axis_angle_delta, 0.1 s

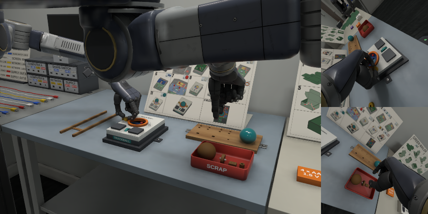R 370 -294 154, 0 0 -100, 100 0 0, 12, tips 15 28 124, 15 66 126, 6 44 74, -10 40 66, -21 39 59. L 427 42 48, 1 0 -100, 10 100 1, 5, tips 18 -32 106, 18 -61 108, 6 -44 64, -10 -42 57, -22 -41 52. Base. Camera -270 -466 382, 83 45 -32, 48 -88 0

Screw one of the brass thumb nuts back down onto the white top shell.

right position: 0.0 0.0 0.0; rotation: 0.82 0.03 0.58 0.1; gripper: 1.2; thumb: 0.0 0.0 0.0; index: 0.0 0.0 0.0; middle: 0.0 0.0 0.0; ring: 0.0 0.0 0.0; little: 0.0 0.0 0.0
left position: 0.0 -0.2 -0.1; rotation: 0.00 0.00 -1.00 25.5; gripper: 0.0; thumb: -0.1 -0.3 -0.1; index: 0.1 0.7 -0.3; middle: 0.0 0.0 0.0; ring: 0.0 0.0 0.0; little: 0.0 0.0 0.1
base: 0.0 0.0 0.0
